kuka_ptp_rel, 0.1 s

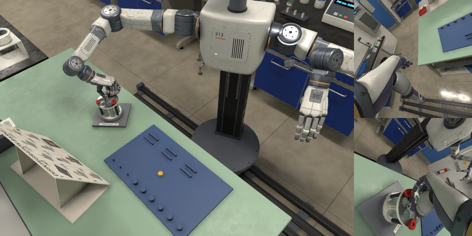R joints 104 81 -113 83 133 -98 -135, 407 -462 107, 16 22 -96, -65 76 7, 6, tips 18 32 106, 19 62 109, 7 45 63, -10 43 56, -22 41 51. L joints 61 78 -33 129 76 -91 44, 448 330 258, 0 0 -100, -100 0 0, 96, tips 15 12 123, 21 -105 124, 4 -107 125, -13 -106 122, -28 -105 102. Torso joints 633. Base. Camera 1176 218 1008, -61 -29 -74, -37 93 -6

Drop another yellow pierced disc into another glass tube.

R: PTP_REL {A1 -0.17, A2 -0.01, A3 -0.04, A4 -0.06, A5 0.00, A6 0.13, A7 -0.18}
R: GRIP(0.0)
L: PTP_REL {A1 0.05, A2 -0.08, A3 -0.01, A4 0.02, A5 -0.03, A6 -0.10, A7 0.04}
